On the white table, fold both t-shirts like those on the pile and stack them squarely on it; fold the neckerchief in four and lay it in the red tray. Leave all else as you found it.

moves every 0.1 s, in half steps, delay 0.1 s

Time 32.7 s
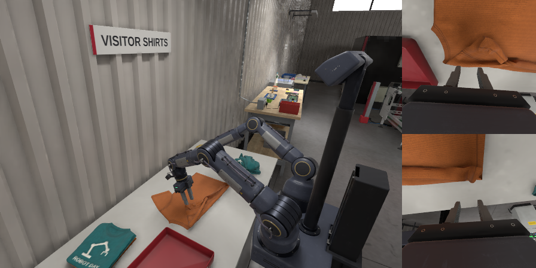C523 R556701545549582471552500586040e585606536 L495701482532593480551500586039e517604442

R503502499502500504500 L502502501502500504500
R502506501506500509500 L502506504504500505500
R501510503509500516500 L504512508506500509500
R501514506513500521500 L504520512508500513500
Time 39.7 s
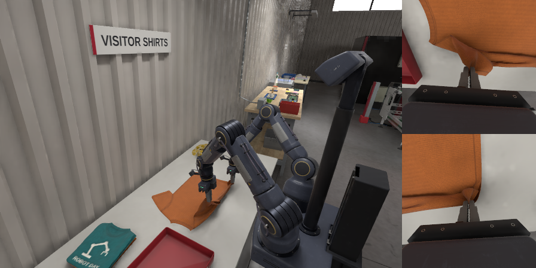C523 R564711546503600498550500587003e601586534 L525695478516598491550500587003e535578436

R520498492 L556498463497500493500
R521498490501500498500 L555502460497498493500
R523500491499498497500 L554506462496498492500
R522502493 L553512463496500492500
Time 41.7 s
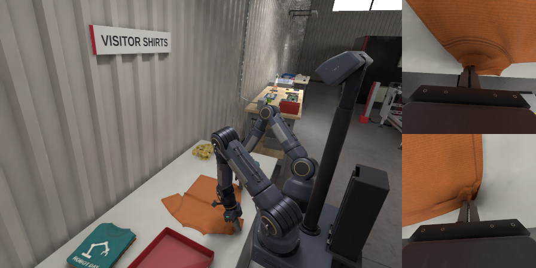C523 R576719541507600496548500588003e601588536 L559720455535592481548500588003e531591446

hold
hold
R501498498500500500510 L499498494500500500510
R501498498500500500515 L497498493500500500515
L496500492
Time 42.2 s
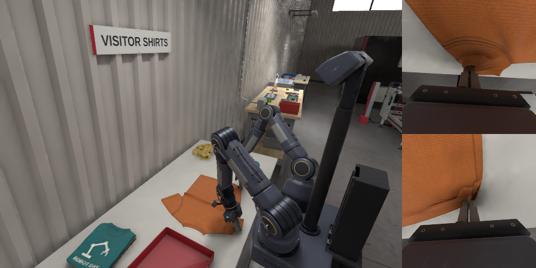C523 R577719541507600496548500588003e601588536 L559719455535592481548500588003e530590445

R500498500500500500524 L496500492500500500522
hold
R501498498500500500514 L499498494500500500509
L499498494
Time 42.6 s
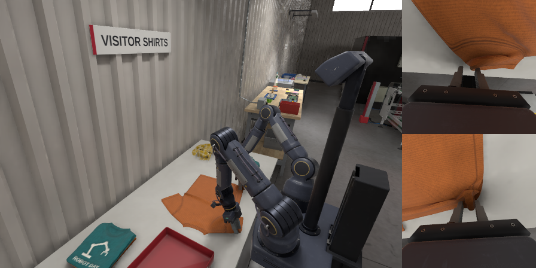C523 R576719541507600496548500588034e602588536 L558719454535591481548500588034e530590445

R501498498502500501509 L499500494500500500509
L498500496
R499498497500500500505 L498500496502500501504
L499498497
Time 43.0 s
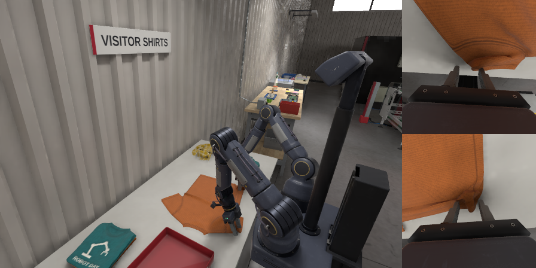C523 R577719541507600496548500588050e602588536 L558720453535591481548500588050e529590444

R502498497 L501496498501500503500
R502492497 L500492500502500504500
R501486498 L498486499503500507500
R499478497 L497480501504500508500
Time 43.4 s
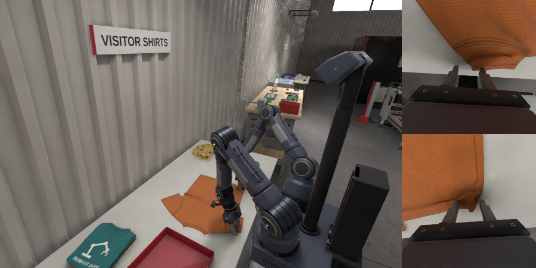C523 R577718541507600496548500588050e602587535 L558718453533593482548500588050e531588444

R501474498 L495474504504500508500
R501468498 L493468503503500507500
R501464498 L493466503503500507500
R501460498 L492462504506500506500
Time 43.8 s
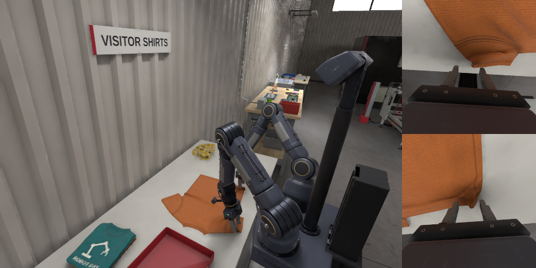C523 R577712541507600496548500588050e606582533 L556713454528595484548500588050e536581441

R501460498 L492460504504500505500
R499456497 L489456505503500507500
R499458497 L492460504503500507500
R501472498 L496474502
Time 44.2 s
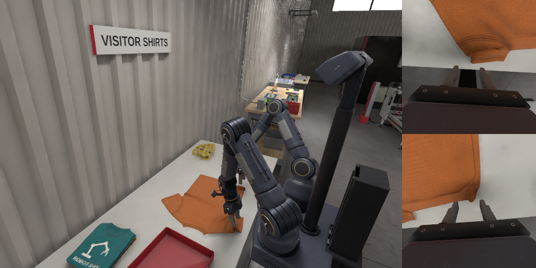C523 R576703541507600496548500588050e611577530 L554704455524596487548500588050e541573434

L498490499
hold
hold
B499500500
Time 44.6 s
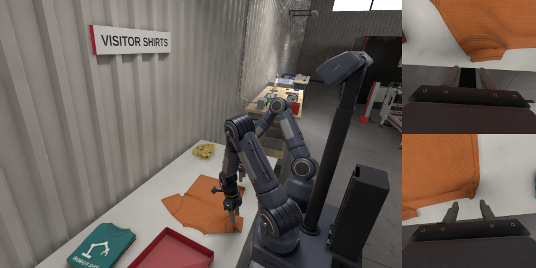C523 R576701541507600496548500588050e612576530 L554702456523597487548500588050e541573433

B490500500
B475500500
B463500499
B460500499
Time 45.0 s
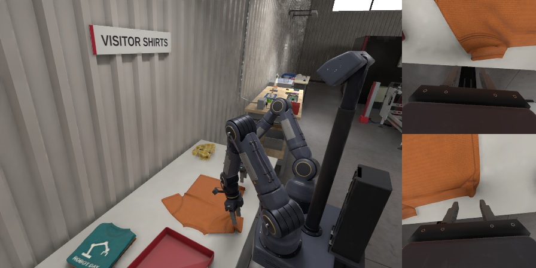C523 R582702538507600496548500588050e620576525 L559702452523596487548500588050e549572428

B469500499
B485500500
L492504504500500500500
hold
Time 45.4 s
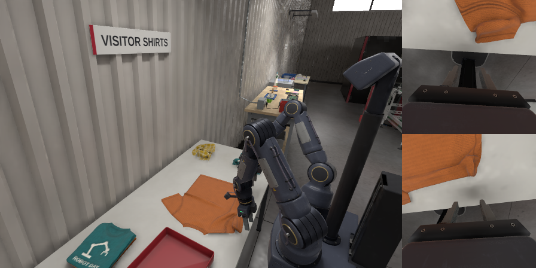C523 R592701531507600496548500587050e626576520 L569702446523597488548500588050e556573424

hold
hold
R502498497500504500500 L502498497500494500500
R497498498500508500500 L498500499499488502500
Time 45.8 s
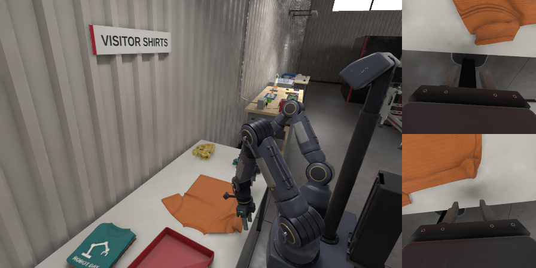C523 R591701531507600496549500587050e626576520 L568702446523597488548500588050e556573424

R494500498502514501500 L496500502499482504500
R495500497502520501500 L498500503499478504500
R495500497502526501500 L498500503499470504500
R492498497502528501494 L498500503498466506495
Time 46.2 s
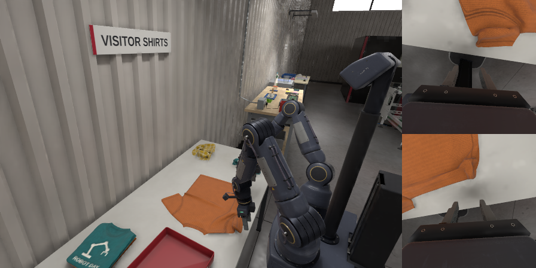C523 R590702531506600496559500581050e625576519 L567702447522597490535502594050e557572424

R491500499503530499500 L497500505497464508500
R491502499503530499500 L497502505498462506500
R491502499503530502500 L497504505498462506500
R492502497503532502500 L496504507498462506500
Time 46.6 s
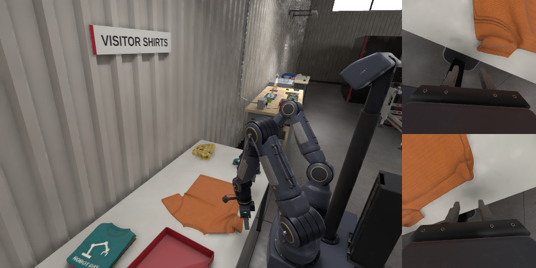C523 R588702531505600496575499566044e622576518 L566703448520598494507504600045e560571426

R492504497502532501500 L497502508498464506500
R491504499502530501495 L496504507498464506494
R491506499502530501500 L498506506497462508500
R491506499502530501500 L498506506497462508500
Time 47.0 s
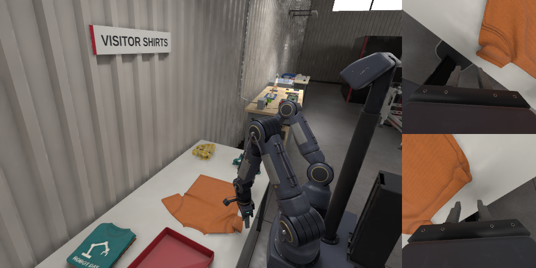C523 R586703531503600496588499547039e619577517 L565704450516599497480506598039e564571429

R493506500502530501500 L497506508498462506500
R492506502503530502500 L496506509500462507500
R492506502503532502500 L497506508500462507500
R493506500502530501494 L497506508498464506494
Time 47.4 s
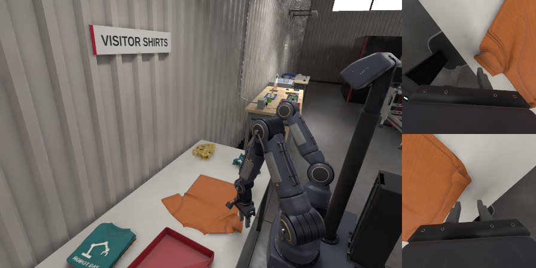C523 R584705532502600497597499526039e616578515 L565705452511599500453505588039e569572432

R493508500503530499500 L497508508498464506500
R492510502503530499500 L496510509497462508500
R492510502502530501500 L497510508498462506500
R493508503502532501500 L498510511498462506500
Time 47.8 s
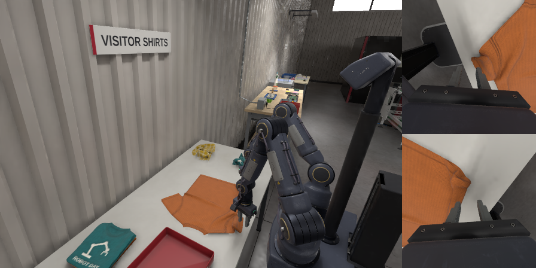C523 R582707533501600499600499503039e612579514 L564707454506600501430504572033e574574437

R492510502503530502500 L498510511498464506500
R492512502503530502500 L498510511497464508500
R493512503502528501500 L497510508498466506500
R495512504502526501500 L497512508499468504500
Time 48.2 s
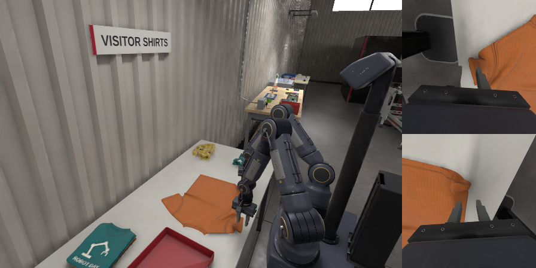C523 R580710533500600500598500481033e608581513 L563710457501600500414501550033e581577442

R492518504502522501500 L498518511501474503500
R492524504500520500500 L499524512499480502500
R493524503500516500500 L499526509500486500500
R494522501500514500493 L499524509500488500493
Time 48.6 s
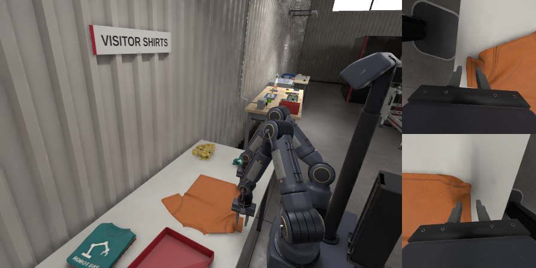C523 R579714535500600500594500465033e604585514 L563714459500600499406500534033e582581447

R497516501500510500500 L498518506500490500500
R499512502500506500500 L501512503502492501500
L502506501
R499500497
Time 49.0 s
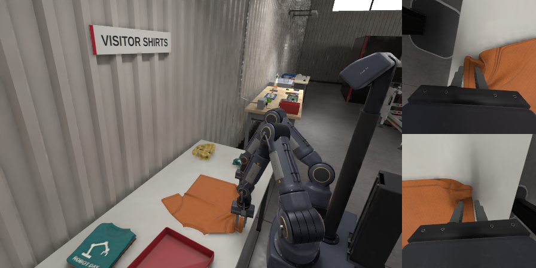C523 R578718535500600500591500459026e602587515 L562718461500600500404500527026e581584449

hold
L498498499
hold
hold
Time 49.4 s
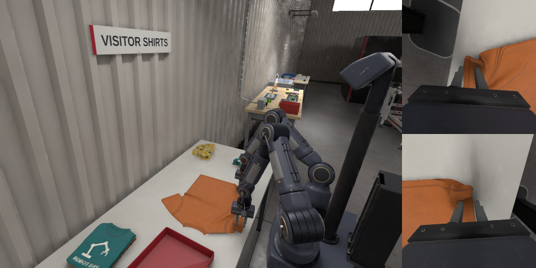C523 R578718535500600500591500459026e602587515 L562718461500600500404500527026e581584449

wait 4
L498500499
hold
hold
hold
R501502498 L501502498
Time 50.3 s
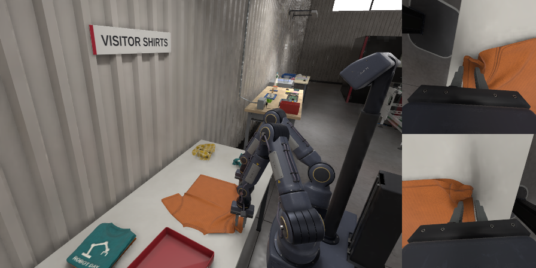C523 R578718535500600500591500459026e602587515 L562718461500600500404500528026e580584449

R499508502 L499508497
R499514504 L498514499
R501516503 L498516499
R501512503 L499512497
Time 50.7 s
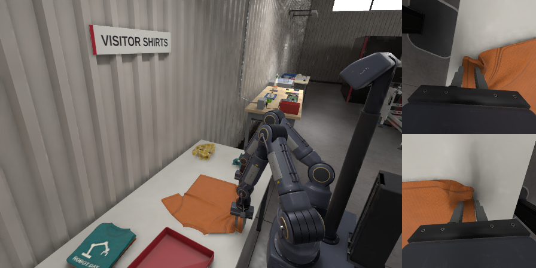C523 R578721536500600500591500459026e601590516 L562721461500600500404500528026e579586451

R500506500 L499506497
R499504497 L501504498
L501504498
R501502498
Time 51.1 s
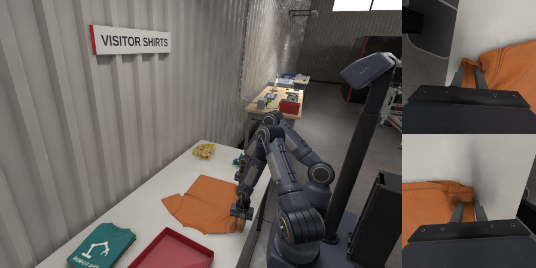C523 R577722536500600500591500459026e600591516 L562722461500600500404499528026e578587451

R501502498 L501502498
R498504499502500501495 L501504498500500500496
L498504499
R498502499500500500490 L496504499500500500490
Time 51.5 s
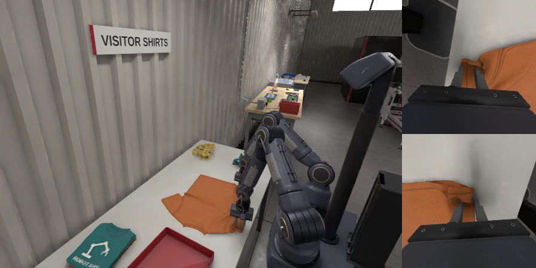C523 R577723537499600501591501459026e600591517 L561723461499600500404499527025e577588451

R497502501 L496504499501500498490
R497502501500502500493 L496502499501500498490
R497502501 L498502499498500499497
R498502499501500498497 L497502498498500499494
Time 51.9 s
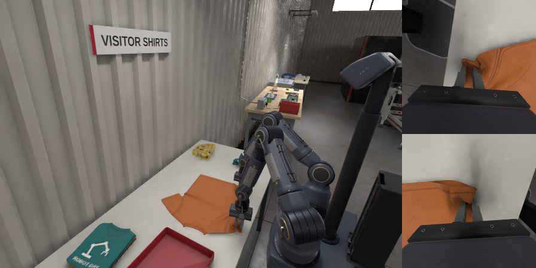C523 R576723537499600500591501459013e600592517 L560723462500600500404500527013e577588452

R497502501 L497502498
R497502501500500500497 L497504498500500500497
R496502499 L497502498
L497502498500500500495
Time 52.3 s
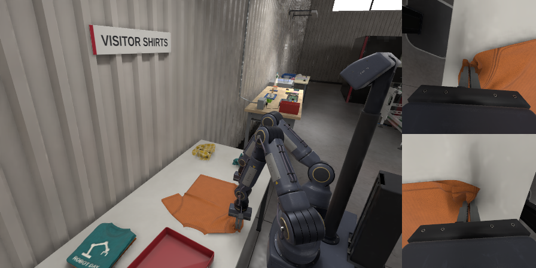C523 R576723537499600501591501459005e599592517 L560723462499600500404499528002e577588452

R496502499 L496504499
L497502498
hold
hold
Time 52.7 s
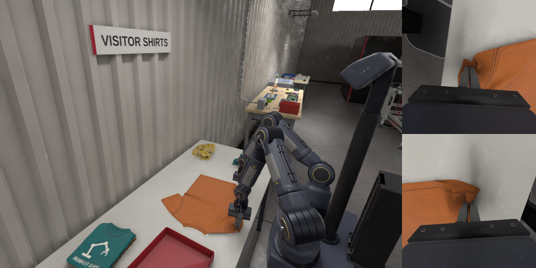C523 R575723538499600501591501459005e599592517 L559723462500600500404500527002e576588452

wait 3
L499496497
R501498498499500497500 L499490497
R501494498 L499482497499500497500
R501490498 L501474498499498497500
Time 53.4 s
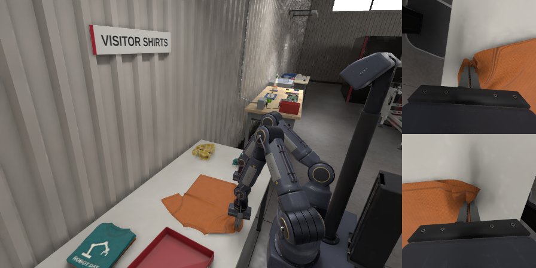C523 R575722538500600500591500459005e599592516 L559721462500600500404500527002e577587451

R501486498498500499500 L500468500
R501484498 L498462499501498498500
R499482497499500497500 L497460498499498497500
R499480497 L496456499499498497500
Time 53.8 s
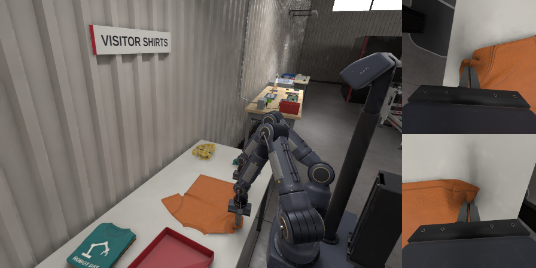C523 R575720538501600499591499459005e600590515 L559714462502600500403502526002e580581447

R500480500499500497500 L494456501499498497500
R500482500498500496500 L496458499499498497500
R498484499 L493460500499496497500
R498484499499500497500 L492462502499498497500
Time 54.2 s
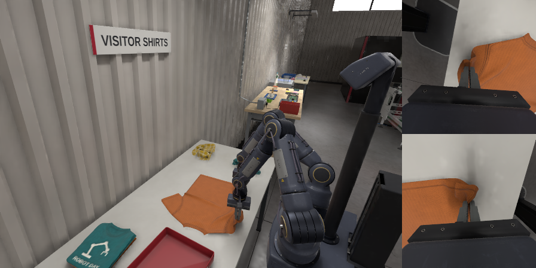C523 R575716538504600498591496459005e601588514 L557705463504600500403504524002e584576442

R501486498499500494500 L492466502498500496500
R498488499497500493500 L489468502497502493500
R497490501496500492500 L484470506497506491500
R493488503497500491500 L476470508497510491500
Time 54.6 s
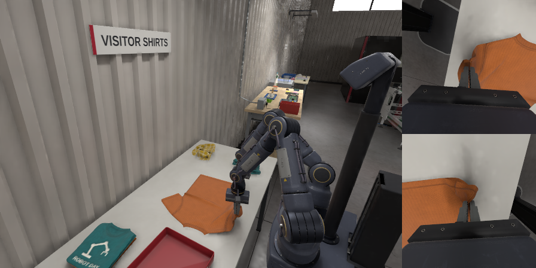C523 R574714538507600497591492459005e600588513 L555698463507600498403508525002e584573439

R491490503496500488500 L469470511497510491500
R488490504495500489500 L462470513496510488500
R489492505495500489500 L460474517496510488500
R489492505497500491500 L458478516498510489500
